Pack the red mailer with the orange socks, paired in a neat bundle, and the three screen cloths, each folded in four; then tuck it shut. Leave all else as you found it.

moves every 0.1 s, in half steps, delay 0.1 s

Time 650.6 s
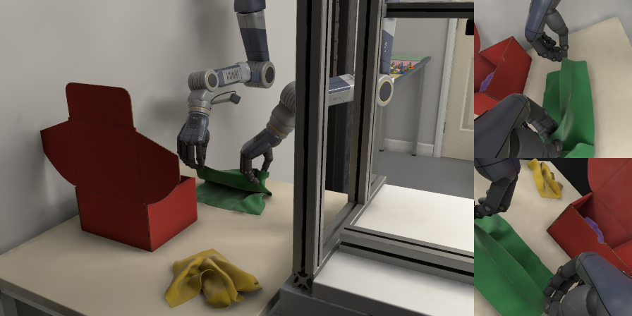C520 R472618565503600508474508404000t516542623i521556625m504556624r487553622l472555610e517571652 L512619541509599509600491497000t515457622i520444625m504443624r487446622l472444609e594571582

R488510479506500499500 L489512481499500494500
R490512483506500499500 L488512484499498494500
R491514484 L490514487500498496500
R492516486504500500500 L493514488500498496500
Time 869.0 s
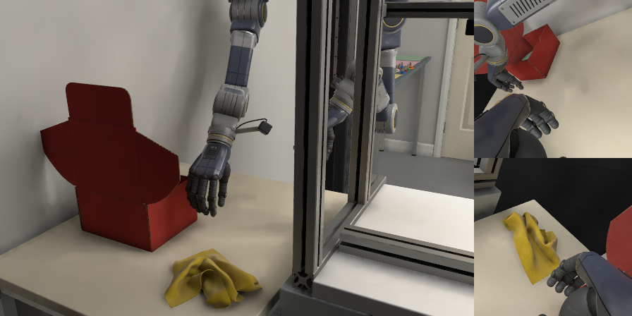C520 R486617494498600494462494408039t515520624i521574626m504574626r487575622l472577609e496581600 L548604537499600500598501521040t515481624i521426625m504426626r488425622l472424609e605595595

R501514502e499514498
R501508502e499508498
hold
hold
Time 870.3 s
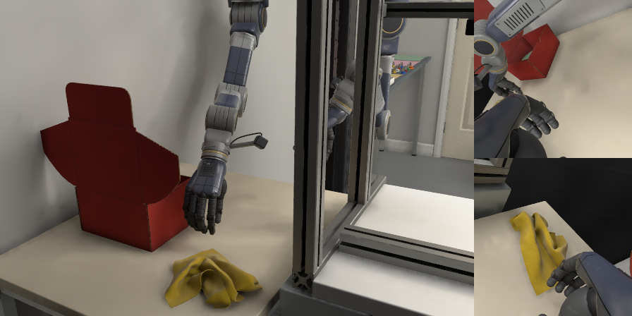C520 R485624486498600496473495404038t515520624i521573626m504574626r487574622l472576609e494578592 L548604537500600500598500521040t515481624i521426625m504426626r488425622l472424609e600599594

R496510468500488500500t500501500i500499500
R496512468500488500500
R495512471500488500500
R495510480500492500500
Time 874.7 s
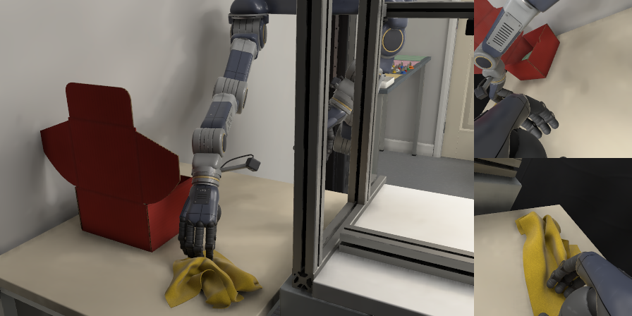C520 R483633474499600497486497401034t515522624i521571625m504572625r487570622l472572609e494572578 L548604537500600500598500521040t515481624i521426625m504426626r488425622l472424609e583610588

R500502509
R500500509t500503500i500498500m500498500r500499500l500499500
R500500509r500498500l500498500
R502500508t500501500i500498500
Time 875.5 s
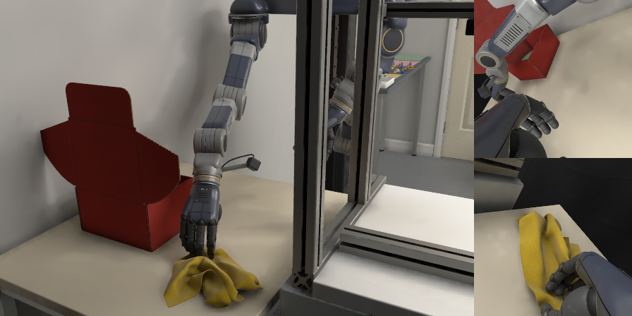C520 R483634476499600495486495401017t516534622i521564625m504567625r487564622l472566609e493578582 L548604537500600500598500521040t515481624i521426625m504426626r488425622l472424609e583610588

R500500509
R502500508498500501500t500501500i500498500m500498500r500498500l501498500
R501500506498500501500t500501500i500497500m500497500r500498500l501497500
R501500506496500500500r500498500
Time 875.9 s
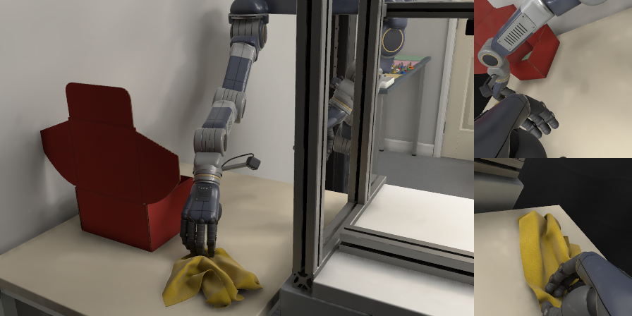C520 R484634477499600494486494401012t516537622i521563625m504565625r487562622l472564609e493581584 L548604537500600500598500521040t515481624i521426625m504426626r488425622l472424609e583610588

R502498508r500498500l500498500
R500498509496500500500t500501500i500498499m500498500r500498500l500498500
R500500509496500500500r500498500
R501500506497500502500
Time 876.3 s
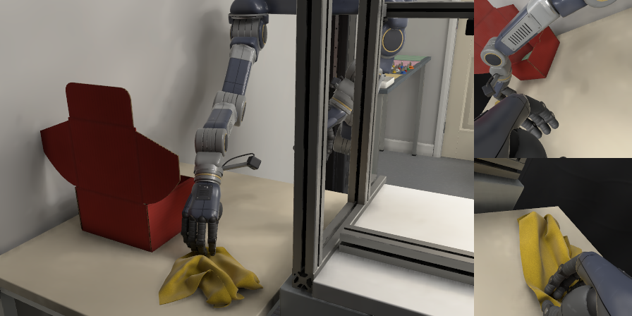C520 R484634478499600491486491401008t516538622i521560624m504562625r487559622l473561609e493584586 L548604537500600500598500521040t515481624i521426625m504426626r488425622l472424609e583610588

Ri500499500r500499500
Rm500499500l500499500
Rt499500500r500499500
hold
Ri500499500
hold
Rt500500501
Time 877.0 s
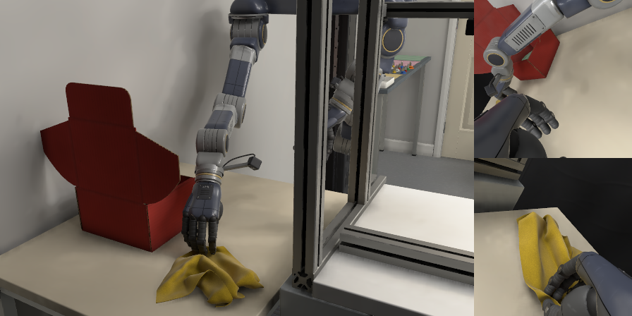C520 R484634478498599490486490401004t516540622i521558624m504560625r487557622l473559609e493585587 L548604537500600500598500521040t515481624i521426625m504426626r488425622l472424609e583610588

Rm500499500
Rt500502500i500498500r500499500l500499500
R501498502t500505498i499496499m500497499r500498500
Rt500505498l500498500
hold
Rt501505499
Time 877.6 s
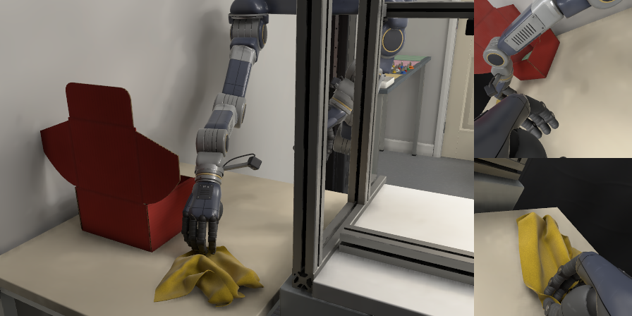C520 R484634478498599490486490401001t515541622i520556624m504558624r487555622l473557609e493585587 L548604537500600500598500521040t515481624i521426625m504426626r488425622l472424609e583610588

hold
Ri500496499
Rm500498500r500499500l500499500
Rt501505498
Ri500495499
R499498503t501506498r500499500l500499500
hold
Ri500495498m501498500r500499500
R501496502r500499500
R502490503i500494498
R503484505l500499500
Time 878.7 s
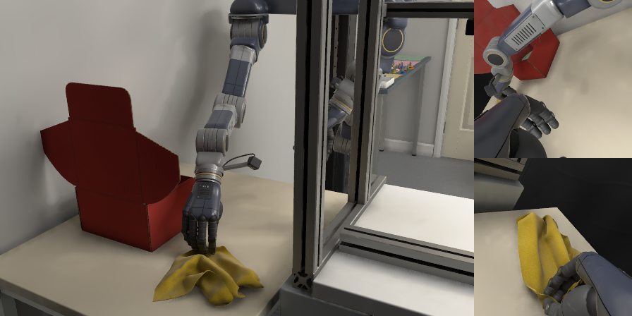C520 R484633478498599490486490401000t516542622i521556625m504556625r487553622l472555609e493585587 L548604537500600500598500521040t515481624i521426625m504426626r488425622l472424609e583610588

R501484506t500507498
R503482510
R505480518496500500500r500499500
R509480525494500501500m500498499
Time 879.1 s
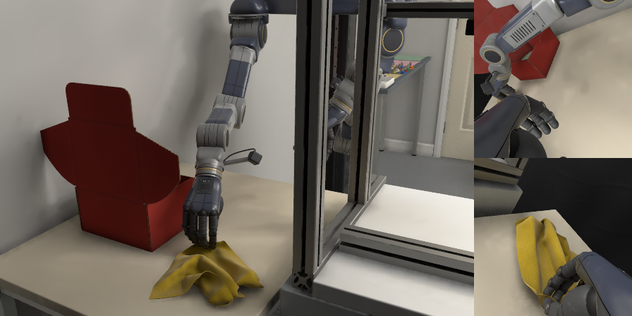C520 R484630479498599490486490402000t516542623i521556625m505556625r487553622l472554609e493586588 L548604537500600500598500521040t515481624i521426625m504426626r488425622l472424609e583610588

R510480526494500501500t500507497
R510478526493500499500
R509480527494500501500
R509480529496500500500
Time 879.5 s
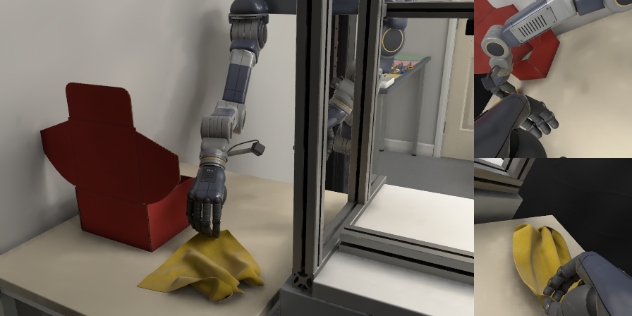C520 R486626484498599484486484402000t516542623i521556625m505556625r487552622l472554609e493592595 L548604537500600500598500521040t515481624i521426625m504426626r488425622l472424609e583610588

R512480534
R513480539500498500500
R514480541
R514478541500496500500
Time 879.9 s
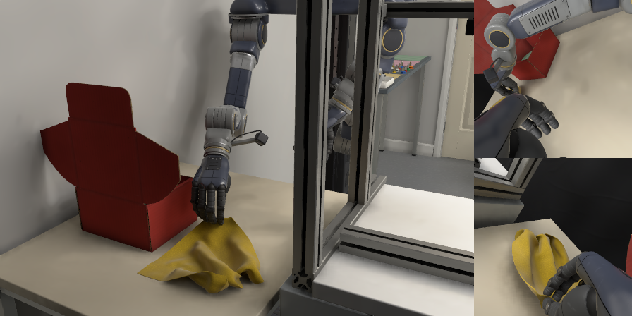C520 R488622491498598482487482403000t516542622i521556625m505556625r487552622l472554609e494597601 L548604537500600500598500521040t515481624i521426625m504426626r488425622l472424609e583610588

R514478541
R511480540
R513480539502498499500
R510484531
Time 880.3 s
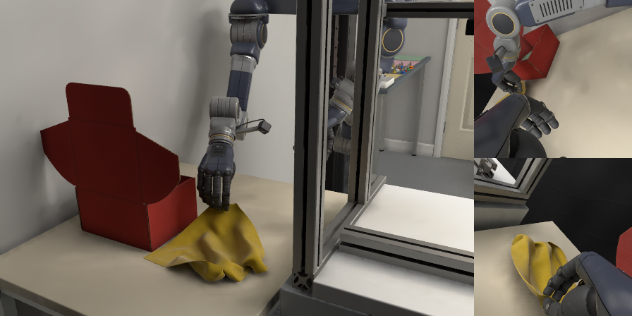C520 R491617500498598482488482402000t516542622i521556625m505556625r487552622l472554609e495601607 L548604537500600500598500521040t515481624i521426625m504426626r488425622l472424609e583610588

R507492517
hold
hold
hold
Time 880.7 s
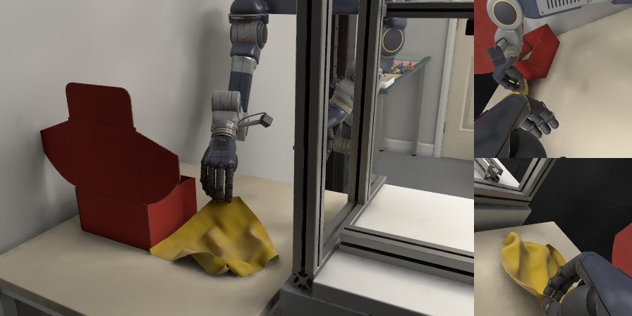C520 R492615504498598482489482402000t516542622i521556625m505556625r487552622l472554609e495602609 L548604537500600500598500521040t515481624i521426625m504426626r488425622l472424609e583610588

hold
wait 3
R498496501 L501500502
R499492503e496492500 Le509494504
R501486502e496484500 Le518490508
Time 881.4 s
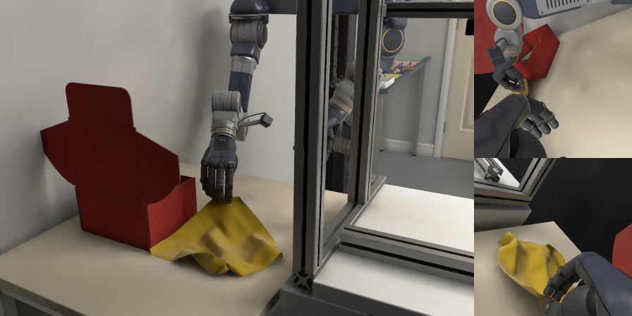C520 R492615504499598483489483402000t516542622i521556625m505556625r487552622l472554609e495602609 L548604537500600500598500521040t515481624i521426625m504426626r488425622l472424609e583610588

R501480502e497480499 Le526486510
R501476502e499478498 L502502503e532484512
R501472502e500472500 Le537478513
R501468502e500468500 Le542474513
